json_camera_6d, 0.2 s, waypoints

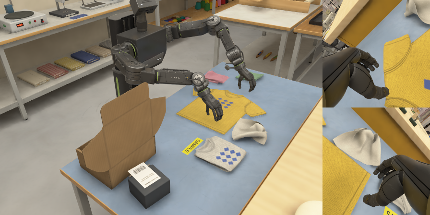R 258 39 1390, 4 84 55, 76 33 -56, 48, tips 13 9 104, 18 70 105, 3 70 105, -11 70 102, -23 72 92. L 474 -107 1597, 4 84 54, -77 -32 56, 48, tips 12 -9 104, 18 -70 105, 3 -70 105, -10 -70 102, -23 -72 92. Base. Camera 882, -4 -84 -55
{"right": {"position": [0.258, 0.039, 1.390], "rotation": [0.648, -0.438, 0.623, 0.760, 0.330, -0.560], "gripper": 0.048, "thumb": [0.013, 0.009, 0.104], "index": [0.018, 0.070, 0.105], "middle": [0.003, 0.070, 0.105], "ring": [-0.011, 0.070, 0.102], "little": [-0.023, 0.072, 0.092]}, "left": {"position": [0.474, -0.107, 1.597], "rotation": [-0.643, 0.439, -0.628, -0.765, -0.323, 0.557], "gripper": 0.048, "thumb": [0.012, -0.009, 0.104], "index": [0.018, -0.070, 0.105], "middle": [0.003, -0.070, 0.105], "ring": [-0.010, -0.070, 0.102], "little": [-0.023, -0.072, 0.092]}, "base": [0.000, 0.000, 0.000]}

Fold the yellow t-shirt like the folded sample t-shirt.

{"right": {"position": [0.259, 0.048, 1.396], "rotation": [0.648, -0.438, 0.623, 0.760, 0.330, -0.559], "gripper": 0.048, "thumb": [0.013, 0.009, 0.104], "index": [0.018, 0.069, 0.105], "middle": [0.003, 0.070, 0.105], "ring": [-0.011, 0.071, 0.102], "little": [-0.023, 0.072, 0.092]}, "left": {"position": [0.474, -0.099, 1.604], "rotation": [-0.643, 0.439, -0.628, -0.765, -0.324, 0.557], "gripper": 0.048, "thumb": [0.013, -0.010, 0.104], "index": [0.018, -0.070, 0.105], "middle": [0.003, -0.069, 0.105], "ring": [-0.010, -0.069, 0.102], "little": [-0.023, -0.072, 0.092]}, "base": [0.000, 0.000, 0.000]}
